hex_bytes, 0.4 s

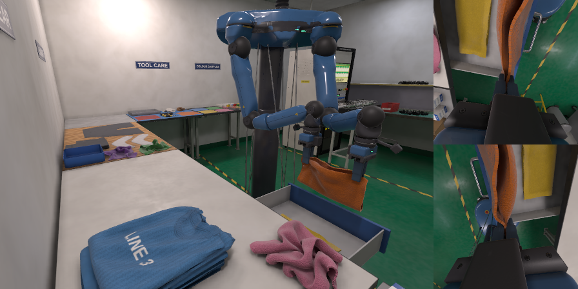R 398 355 911, -3 100 -2, -83 -4 -56, 8. L 514 354 735, -3 100 -2, 83 4 55, 8. Base. Camera 1278, 0 29 96, 100 1 0

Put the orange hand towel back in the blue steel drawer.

8057F39C8800800800F347F88109CA800800800EFC800800800
